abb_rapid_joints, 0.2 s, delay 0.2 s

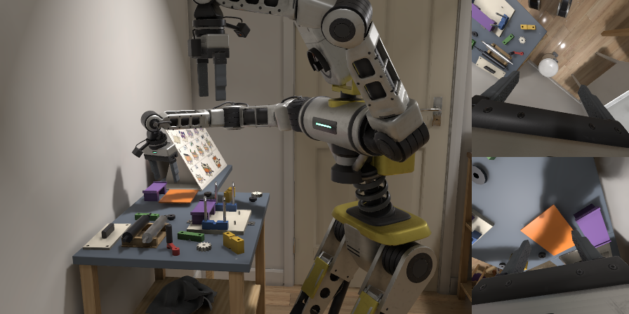R joints 75 67 -72 73 -105 105 -33, 426 -512 104, -21 -15 -96, 61 -79 -1, 76. L joints 148 9 -128 63 -31 100 -140, 439 80 433, 0 0 -100, 0 100 0, 110. Torso joints 374. Base. Camera 746 1054 511, -34 -92 -21, -94 35 -2
T_ROB_R: MoveAbsJ [74.8,66.6,-72.2,73.0,-104.7,105.1,-33.5], vmax, fine, tool0;
T_ROB_R: g_MoveTo 76.2;
T_ROB_L: MoveAbsJ [148.0,8.9,-127.6,63.5,-30.6,100.2,-140.1], vmax, fine, tool0;
T_ROB_L: g_MoveTo 110.0;
Set_torso [374.4];
Set_base [0.0,0.0,0.0];

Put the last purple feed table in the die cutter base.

T_ROB_R: MoveAbsJ [77.0,60.6,-76.0,50.7,-114.8,95.8,-68.1], vmax, fine, tool0;
